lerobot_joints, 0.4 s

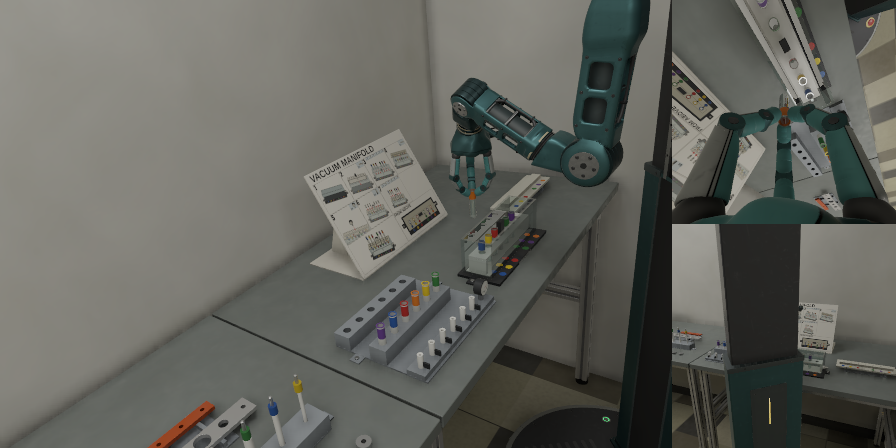R joints 42 -3 124 -33 -97 -133, 263 -241 197, 1 1 -100, 19 98 1, 10, tips 0 -12 152, 12 7 152, -12 7 152. Torso joints 828. Base. Camera 539 899 674, 5 -91 -41, -99 2 -15
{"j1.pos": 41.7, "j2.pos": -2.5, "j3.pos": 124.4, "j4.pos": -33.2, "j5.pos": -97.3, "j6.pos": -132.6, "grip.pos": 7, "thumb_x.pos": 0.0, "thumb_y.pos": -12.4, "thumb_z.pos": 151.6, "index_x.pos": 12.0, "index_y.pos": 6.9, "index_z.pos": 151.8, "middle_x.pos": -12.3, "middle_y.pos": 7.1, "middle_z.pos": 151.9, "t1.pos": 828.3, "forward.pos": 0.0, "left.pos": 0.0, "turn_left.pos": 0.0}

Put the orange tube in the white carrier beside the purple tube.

{"j1.pos": 63.4, "j2.pos": -2.5, "j3.pos": 125.1, "j4.pos": -22.9, "j5.pos": -89.1, "j6.pos": -149.2, "grip.pos": 0, "thumb_x.pos": 0.0, "thumb_y.pos": -0.9, "thumb_z.pos": 145.6, "index_x.pos": -2.3, "index_y.pos": -1.6, "index_z.pos": 142.9, "middle_x.pos": 2.1, "middle_y.pos": -1.6, "middle_z.pos": 143.0, "t1.pos": 828.3, "forward.pos": 0.0, "left.pos": 0.0, "turn_left.pos": 0.0}
